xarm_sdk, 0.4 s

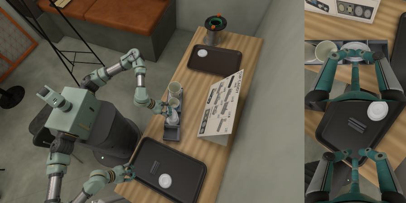R 443 -248 108, 42 31 -85, -12 -91 -39, 20, tips 0 -18 146, 16 9 146, -16 9 147. L 599 139 145, 65 5 -76, 45 -83 33, 2, tips 0 9 144, 7 -3 143, -10 -6 145. Base. Camera 725 -243 1130, -23 40 -89, 96 23 -15
right.set_servo_cartesian([442.8, -248.2, 108.1, -155.2, -20.1, -16.6])
right.set_gripper_position(121)
right.move_thumb(0.0, -17.8, 146.5)
right.move_index(15.7, 9.2, 146.0)
right.move_middle(-16.0, 9.0, 146.6)
left.set_servo_cartesian([599.3, 138.7, 145.3, 156.9, -34.0, 41.8])
left.set_gripper_position(14)
left.move_thumb(0.0, 8.7, 144.1)
left.move_index(6.9, -3.2, 143.2)
left.move_middle(-9.8, -5.5, 144.7)
base.move(0.0, 0.0, 0.0)

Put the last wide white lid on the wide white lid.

right.set_servo_cartesian([442.9, -248.2, 108.2, -155.1, -20.1, -16.6])
right.set_gripper_position(122)
right.move_thumb(0.0, -17.9, 146.5)
right.move_index(16.0, 9.3, 146.1)
right.move_middle(-16.1, 9.2, 146.1)
left.set_servo_cartesian([599.5, 138.3, 136.0, 157.0, -33.6, 41.8])
left.set_gripper_position(0)
left.move_thumb(0.0, 3.9, 141.0)
left.move_index(-1.2, -4.9, 139.5)
left.move_middle(2.1, 2.5, 136.7)
base.move(0.0, -0.2, 0.0)
